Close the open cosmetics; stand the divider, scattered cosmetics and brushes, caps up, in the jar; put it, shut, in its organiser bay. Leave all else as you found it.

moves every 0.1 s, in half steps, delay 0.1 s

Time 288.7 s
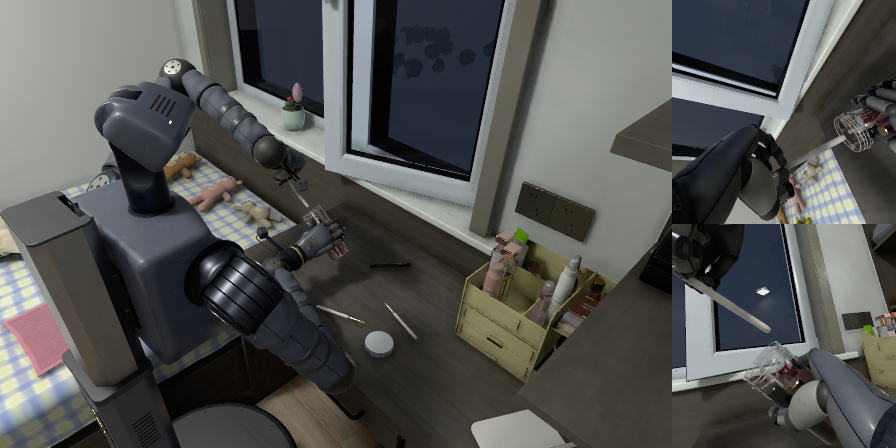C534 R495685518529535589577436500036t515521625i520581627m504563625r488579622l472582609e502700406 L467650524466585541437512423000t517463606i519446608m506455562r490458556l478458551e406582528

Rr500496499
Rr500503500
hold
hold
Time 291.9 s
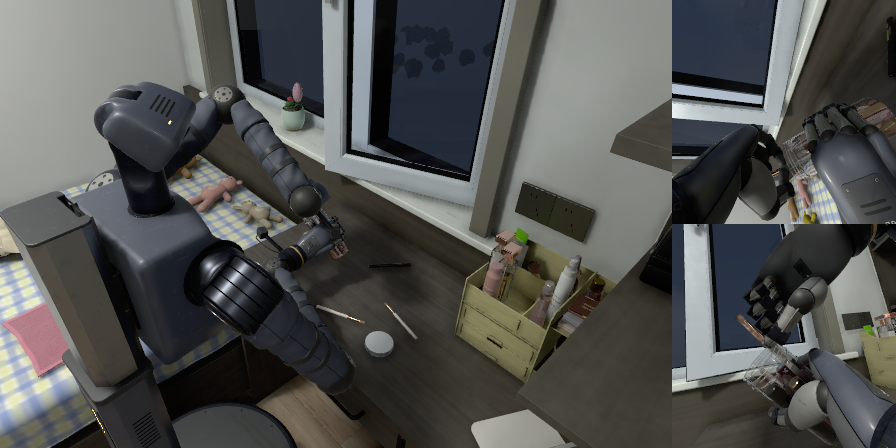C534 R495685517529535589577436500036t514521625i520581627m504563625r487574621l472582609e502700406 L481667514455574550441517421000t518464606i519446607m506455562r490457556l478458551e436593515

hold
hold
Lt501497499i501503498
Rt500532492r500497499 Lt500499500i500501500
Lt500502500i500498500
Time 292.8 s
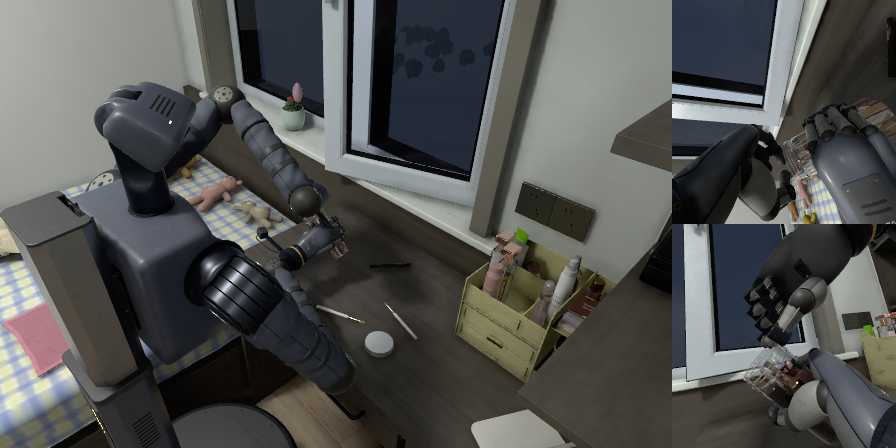C534 R495685518529535589577436500035t515522625i520581627m504563625r487577621l472582609e502700406 L482667514455574550441517421004t518467606i519442608m506455562r490457556l478458551e436593515

Rr500494499 Lm500500506r500501504l501501504
R501498494 L494492504t500503500i499497500m500500506r500503504l500501503
R503496484498496499500r500497500 L482476511m500500505r500502504l501502503
R505496469498492499500r500505501 L471470511496514500500m500501504
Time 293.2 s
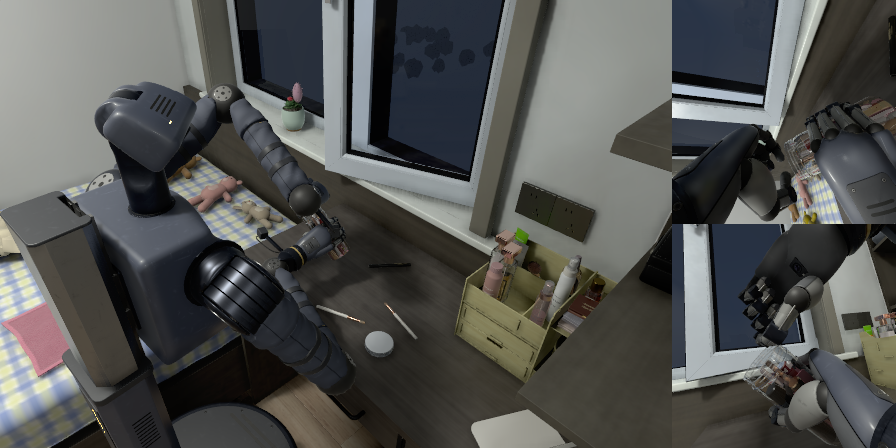C534 R495685517528535589577436500035t515522625i520581627m504563625r487573621l472582609e502700406 L481666514455574550440517421008t518469606i518436608m506456571r490460562l478460555e436593516

R509496456500488500500 L463474503485538500500m500500502l501501502
R510494443500482500500 L462480496478556499500r500499502l500500501
R515492434500478500500r500497500e560466417 L464486492477562503500m500500501
R515492434500478500500r500494499l501493500 L467492491478564505500l500499501
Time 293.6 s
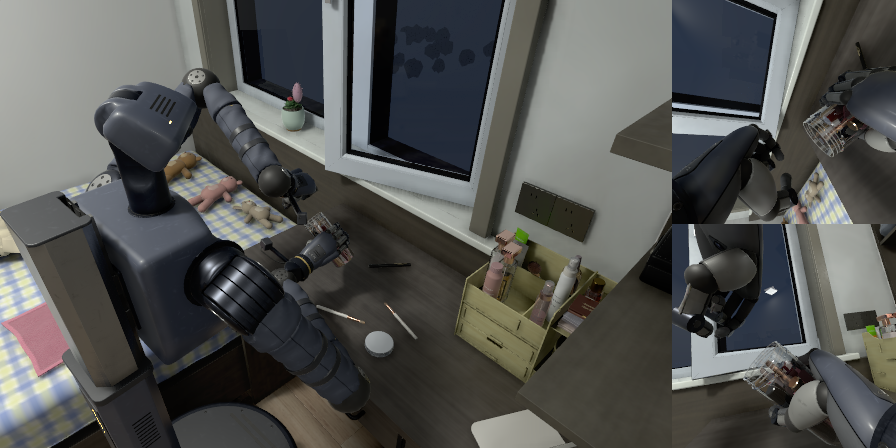C534 R497684506518535592576436509035t515522625i520581627m504563625r487578622l472582609e509698394 L474661515472580552419509442010t518471606i518435608m506456574r490460566l479462558e420587525

R516492441500482500500r500497500 L469496490479566508500e375506549
R511496452498486499500r500504500 L469500490480566511500l500499501e376516540
R505496465498490499500l501496501 L469502490481566513500e382526532
R503496479500494500500 L471504491484566515500e395530523
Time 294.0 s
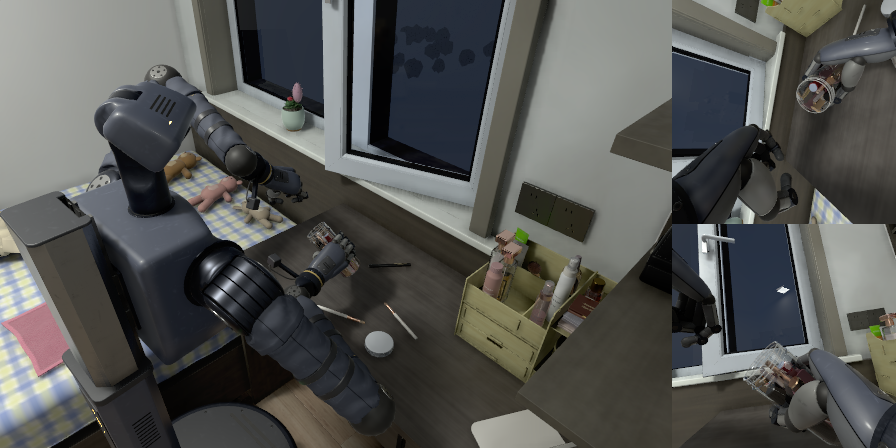C534 R499683494506536593574436519035t515522625i520581627m504563625r487577621l472582608e519690378 L468661513491587548401497488010t518471606i518435608m506457574r490459566l479461559e393588535

Rr500495500l500495501 L474506490489564515500e412528515
R501500498t500531493r501493499l500492501 L476506489492562514500e430526508
Rr500497500 L478508490492560514500e445524506
Rr500505501 L478510490494558513500
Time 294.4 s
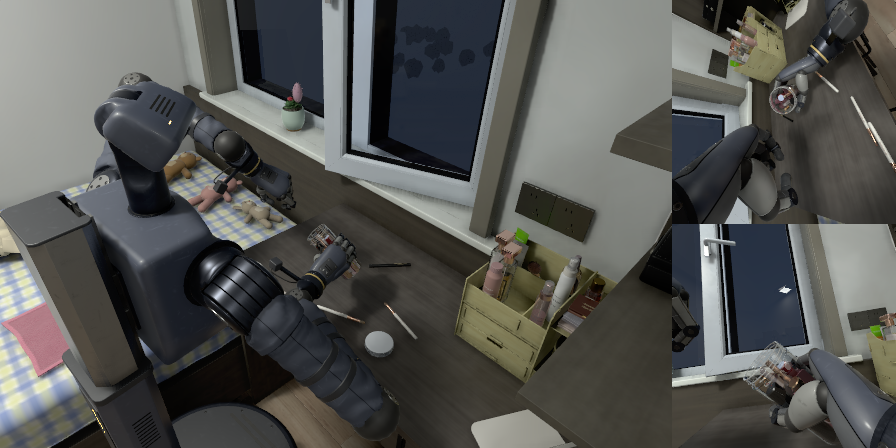C534 R499682492504535593574436521035t515522625i520581627m504563625r488573621l472582609e521687374 L462662510504590542408487537010t518471606i518435608m506457574r490459566l479461559e374594539

L479514488497558512500
L479516488499560513500
Rr500498499 L479518488500562511500
Rr500495499 L479522488500566509500
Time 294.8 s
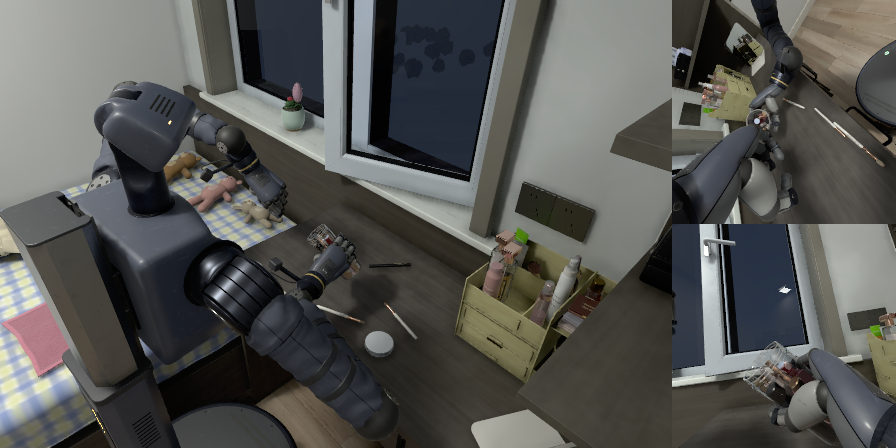C534 R499682492505535593574436521036t514522625i520581627m504563625r488578622l472582609e521688374 L457666507515592535439480577010t518471606i518435608m506457574r490459566l479461559e366601541

L477526487501568507500e502528510
Rr500503500 L478530486501570507500
L479534484500570504500
L481542485497570501500
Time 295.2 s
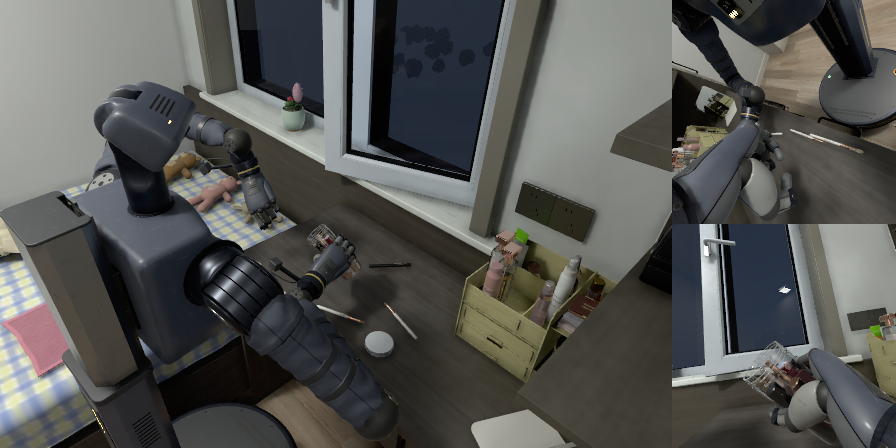C534 R499682492505535593574436521036t514522625i520581627m504563625r488576621l472582609e521687374 L454671504525593526480478596010t518471606i518435608m506457574r490459566l479461559e367606543

Rr500495500 L482548485494570499500e521536512
Rr500493499 L485556484490570498500e533538510
Rr500497500 L490566484484570497500e536548512
Rr500505501 L491576485479566497500e539558511
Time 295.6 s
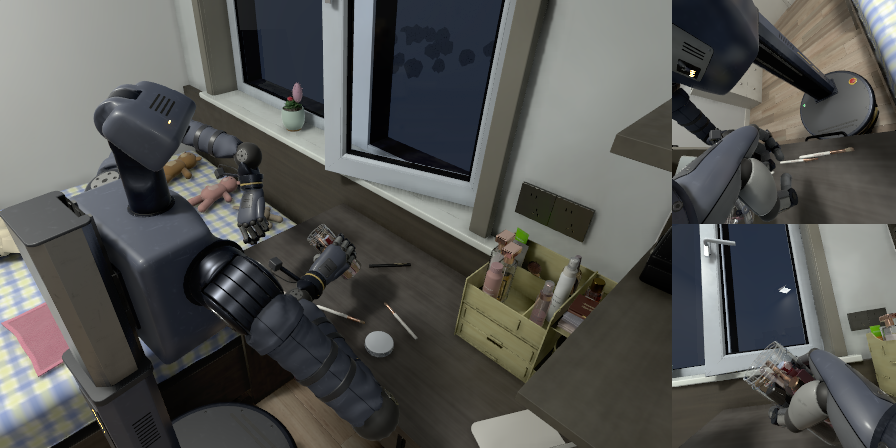C534 R499682492505535593574436520036t514522625i520581627m504563625r488573621l472582609e521687374 L450683499535594504532484594010t518471606i518435608m506457574r490459566l479461559e372615545

Ri501489500r500507501 L495584487474560499500e547564508
Ri501490500r500504500 L497580488476544500500e547558504
Rr500497499 L496564489487524500500
Rr500492499 L494540493496510500500
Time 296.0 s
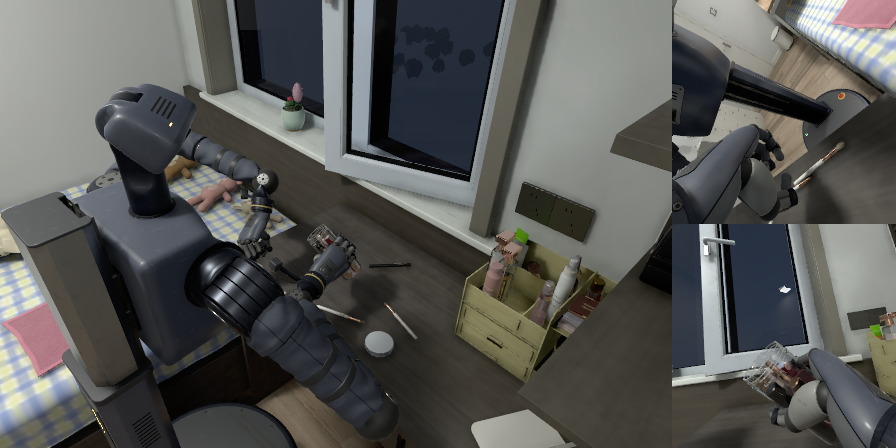C534 R499683492505535593574436521036t514521625i520581627m504563625r488579621l472582609e521688374 L449700495531592474565499576010t518471606i518435608m506457574r490459566l479461559e382628547

L495518496
Rr500504501l501493501
Rr500508501l501492501
Rr500505500l501493501 L502498501
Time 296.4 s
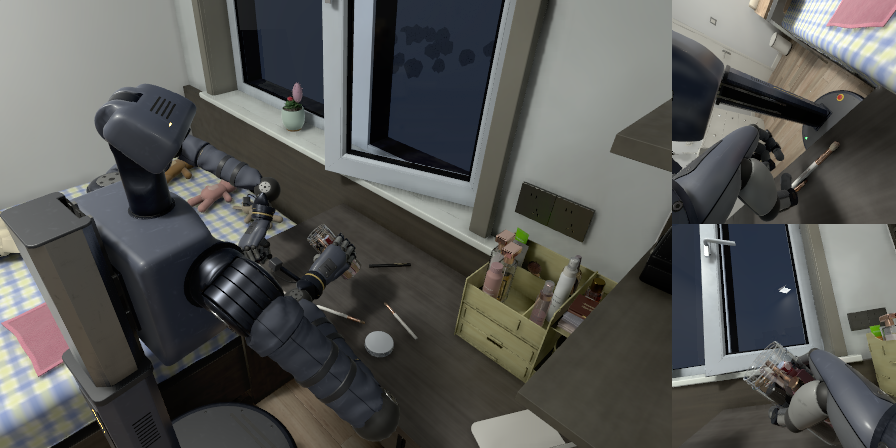C534 R499682492505535593574436521036t515522625i520581627m504563625r488576622l472582609e521688375 L448704495530591473567500575010t518471606i518435608m506457574r490459566l479461559e384632547

Rr500497499
Rr500492499
hold
Rr500504501
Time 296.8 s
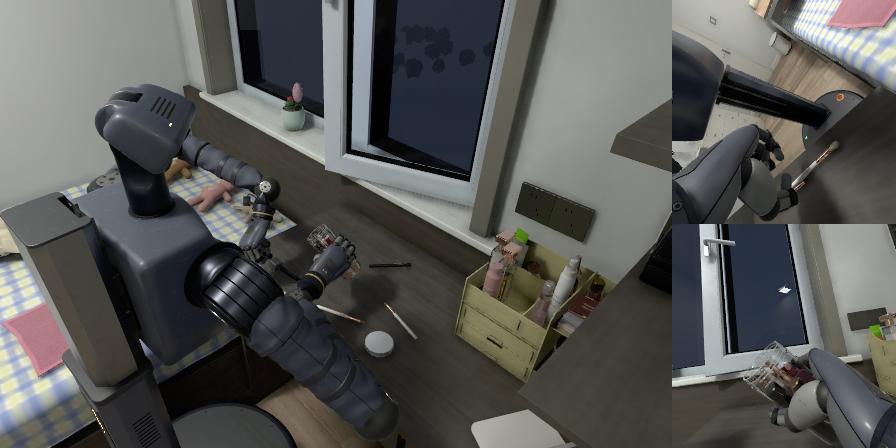C534 R499682492505535593574436521036t515521625i520581627m504563625r488573621l472582609e521688375 L448704495530591473567500575010t518471606i518435608m506457574r490459566l479461559e384632547

Rr500508501l501492501
Rr500505500l501493501
Rr500497499 L496512505
Rr500492499 L487532514
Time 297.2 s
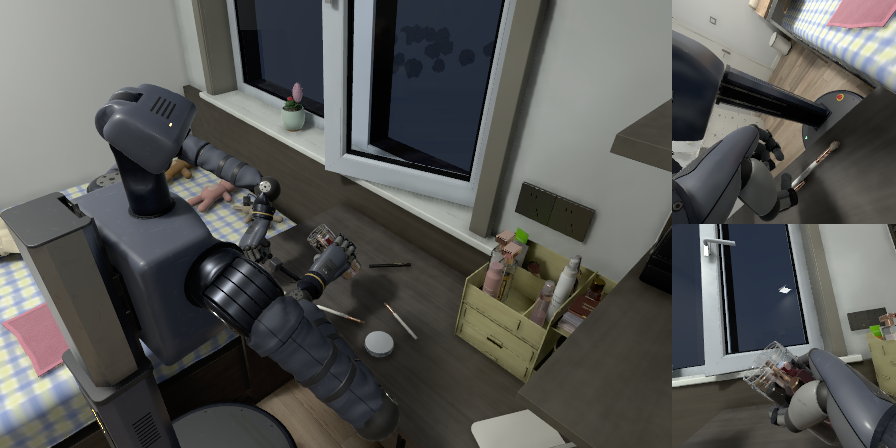C534 R499682492505535593574436521036t515521625i520581627m504563625r487579621l472582609e521688375 L448704495530591473567500575010t518471606i518435608m506457574r490459566l479461559e384632547

L484546517
Rr500504501 L484548515e492518499
Rr500508501 L489542510500502500500e501514498
Rr500505500 L496534505e503512499
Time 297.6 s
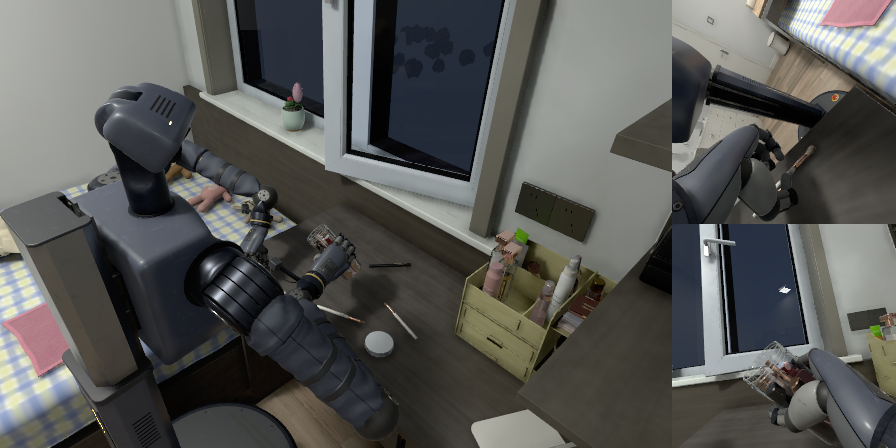C534 R499682492505535593574436520036t515521625i520581627m504563625r487576621l472582609e521688374 L445714498530591473567500575010t518471606i518435608m506457574r490459566l479461559e382636547

Rr500497499 L499522502
Rr500492499
L497502501
Rr500504501 Lt500496500i500504500
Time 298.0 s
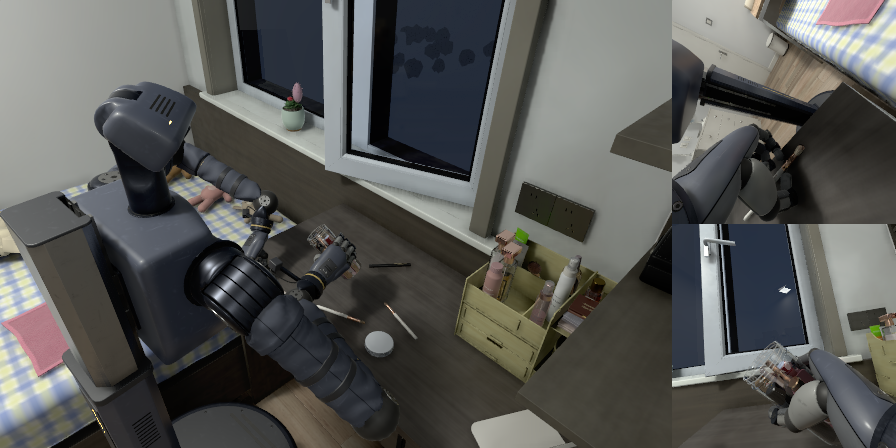C534 R499682492505535593574436520036t515521625i520581627m504563625r487574621l472582609e521687374 L445717499530591472567500574010t518471606i518435607m506457574r490459566l479461559e383638546

hold
L500502500i501504501
Rr500499500 Lt500498500i501504501
Rr500494499 Li500504501
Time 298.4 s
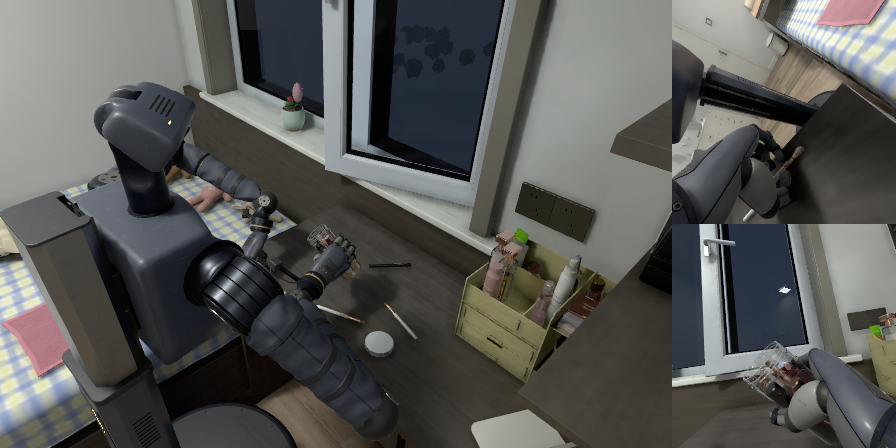C534 R499682492505535593574436520036t515521625i520581627m504563625r487579622l472582609e521688374 L445717498530591472567500574004t518467606i518439607m506457574r490459566l479461559e383638546

Lt500498500i500504500
Rr500503500 Lt500497500i500504500
Li500504501
Lt500497500i500504501
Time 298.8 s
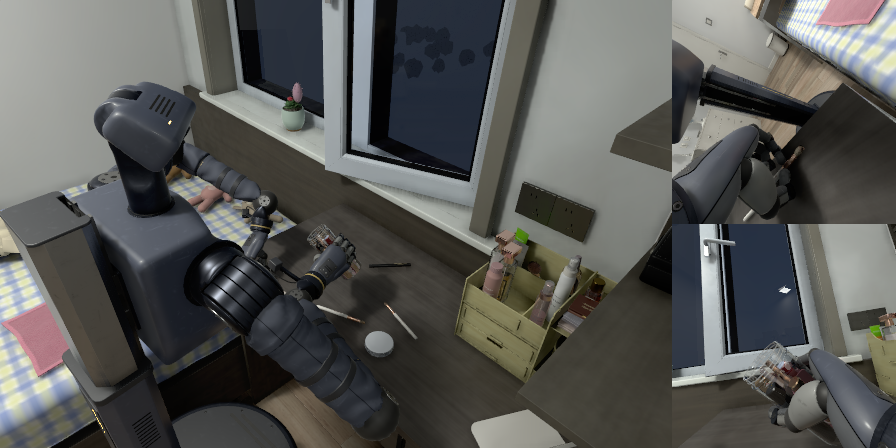C534 R499682492505535593574436521036t515521625i520581627m504563625r487576621l472582609e521688374 L445717499530591473567500574000t518464606i519443607m506457574r490459566l479461559e383638546

Rr500497500 Lt500497500i500502501
Rr500493499 Lt500500499i500501499r500500499
Rr500495499 Lt501497497i501504497m500500497r500500497l500500498
Rr500504500 Lt501495496i501506496l501500497
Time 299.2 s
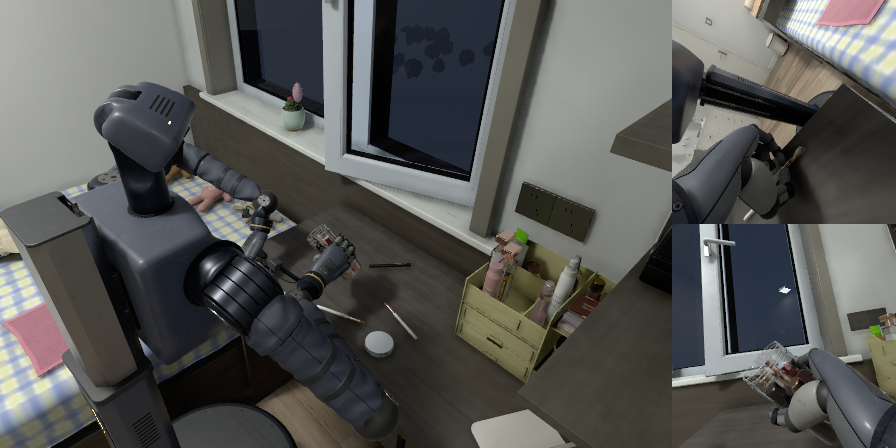C534 R499682492505535593574436520036t515521625i520581627m504563625r487574621l472582609e521688374 L445717499530591473567500574000t517464606i519444607m506457574r490459566l479461559e382638546

Rr500507501 Li501505497m500500497r500500497
Rr500504501 Lt501494497i501506498m500500497r500500497l501499498
Rr500495499 Lm500500497r500500497l501500498
Rr501492499 Lm500500497r500500497l500500498
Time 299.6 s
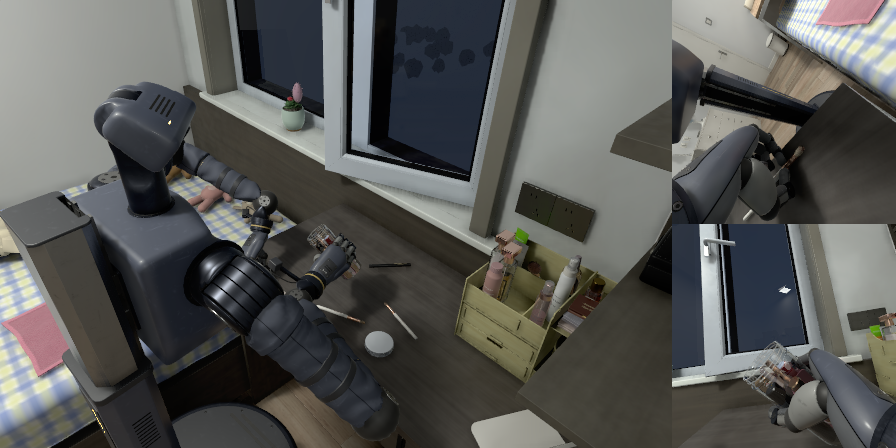C534 R499682492505535593574436520036t515521625i520581627m504563625r487579622l472582609e521688374 L445717499530591473567500574000t518464606i519445607m507456570r490459562l479460556e383638546

Rr500498500 Lm500500497r500500497l500500498
Rr500505501
Lm500500497r500499497l500499498
hold
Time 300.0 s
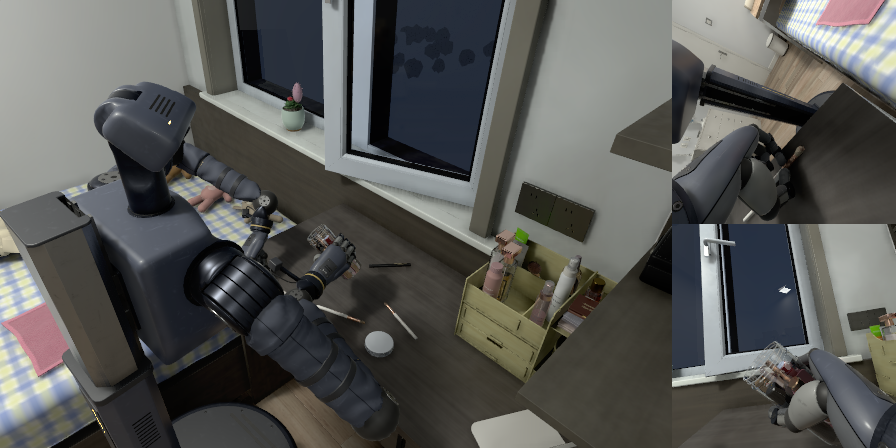C534 R499682492505535593574436520036t515521625i520581627m504563625r488577622l472582609e521688374 L445717499530591473567500574000t518464606i519445607m507456566r490460559l479460553e383638546

Rr500497499
Rr500494499 Lm500499498r499499499l500499499
Rr500496499
Rr500504501
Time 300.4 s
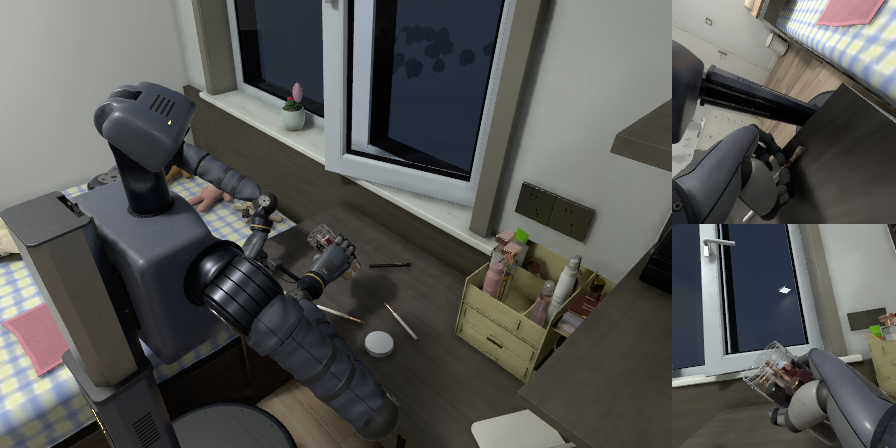C534 R499682492505535593574436520036t515521625i520581627m504563625r488574621l472582609e521688374 L445717499530591473567500574000t518464606i519445607m507455563r490458557l478459551e383638546

Lr500499499
R503500499 L500500500
R508500493500502500500r500497499 L500490500
R516502483500506500500r500494499 L500478500
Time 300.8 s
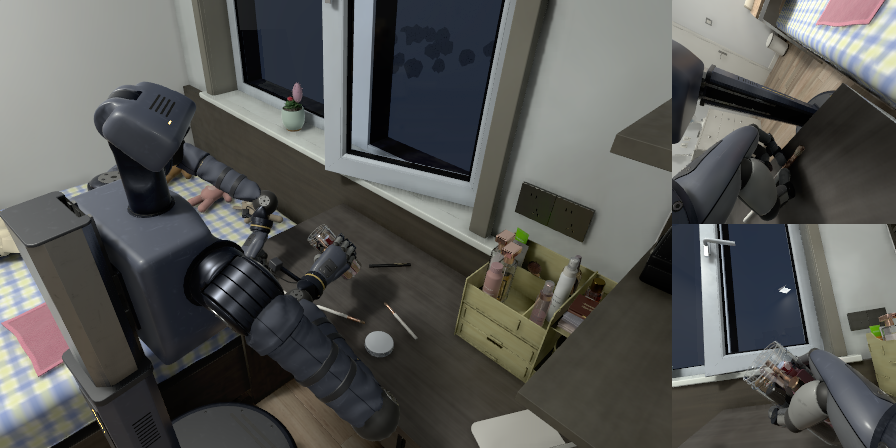C534 R500682492505535593574436520036t515521625i520581627m504563625r488578622l472582609e521687374 L445717499530591473567500574000t518464606i519445607m507455563r490457556l478459551e382637546

R524502471500512500500 L500462500t500496498i501504498
R531502466500516500500r500503501 L504448500499498502500t500498499i500502499
R539504458498518499500 L520424496500492513500m500500502r500500501l500500501e523460502
R543508454498522499500 L539404491499486530500r500500502e554448502
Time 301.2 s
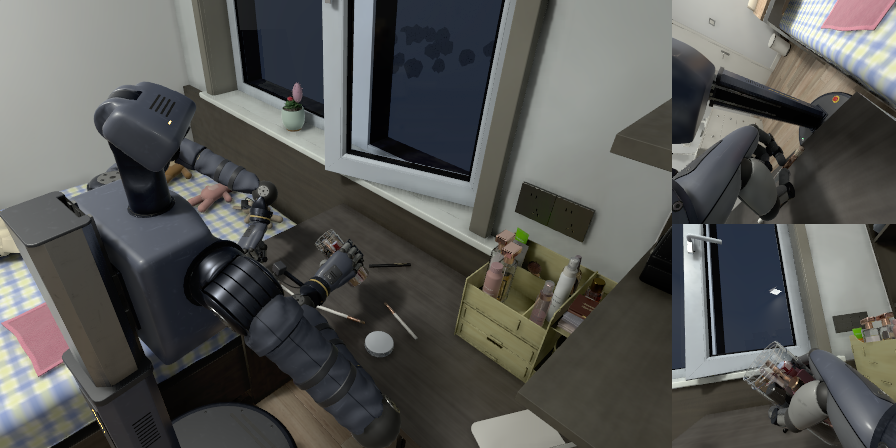C534 R507683484515536592576436512036t515521625i520581627m504563625r488577622l472582609e521685368 L446705498527593473565503576000t518464606i519445608m507455563r490457556l478458551e383632547

R540506455500522500500e497494483 L555394490496480547500t500497499i500503499m500500502e584450494
R534504463500518500500r500498499e502488477 L564394490493472558500t501496499i501504498e599456486
R528504473500512500500 L568398491491468564500t501495498e597476480
R518502480 L569404489487466562500i501505497m500500499r500500499l501500499e584508479
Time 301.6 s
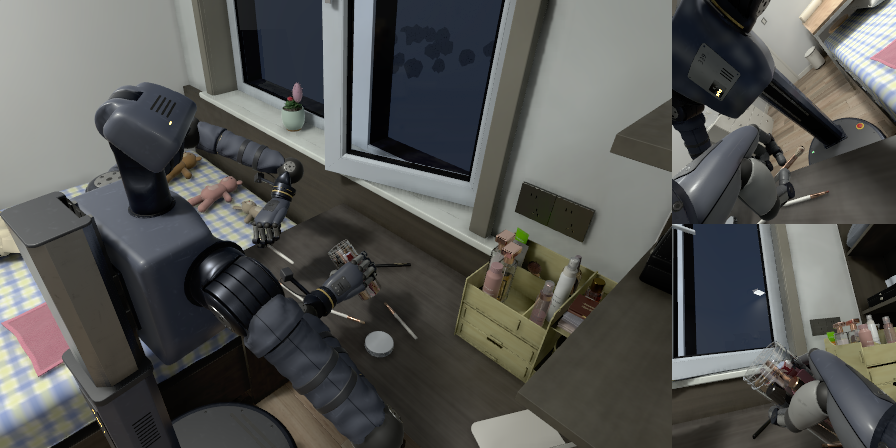C534 R515684476527536590577436502036t515521625i520581627m504563625r488577621l472582609e521684363 L457684497498596472547525585000t518464606i519445608m507455565r490457558l478458552e397624545

R509502489501504498500r500501500 L569412489482466560500t501494497i501506497m500500498e573538478
L570416490477464560500t501493497r500499498e568552476
L571422488474464558500i501507496e563554474
Rr500498500 L573428485473464556500e553558471
